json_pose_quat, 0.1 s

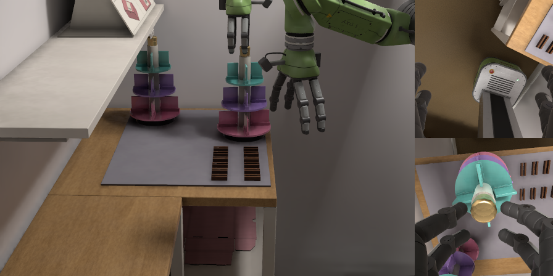R 507 -166 268, -1 0 -100, 17 99 0, 37, tips 19 -26 147, 18 27 146, -18 25 146, -18 -25 146. L 431 301 232, 0 0 -100, 30 -95 0, 126, tips 18 74 147, 18 -74 147, -18 -74 147, -18 74 147. Base. Camera 694 1625 721, -5 -93 -37, -100 6 -1
{"right": {"position": [0.507, -0.166, 0.268], "rotation": [0.005, -0.083, -0.997, -0.001], "gripper": 0.037, "thumb": [0.019, -0.026, 0.147], "index": [0.018, 0.027, 0.146], "middle": [-0.018, 0.025, 0.146], "ring": [-0.018, -0.025, 0.146]}, "left": {"position": [0.431, 0.301, 0.232], "rotation": [0.001, 0.988, 0.152, -0.001], "gripper": 0.126, "thumb": [0.018, 0.074, 0.147], "index": [0.018, -0.074, 0.147], "middle": [-0.018, -0.074, 0.147], "ring": [-0.018, 0.074, 0.147]}, "base": [0.000, 0.000, 0.000]}

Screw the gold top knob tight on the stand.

{"right": {"position": [0.506, -0.157, 0.267], "rotation": [0.005, 0.182, -0.983, 0.000], "index": [0.018, 0.028, 0.146], "middle": [-0.018, 0.026, 0.146], "ring": [-0.018, -0.026, 0.146]}}
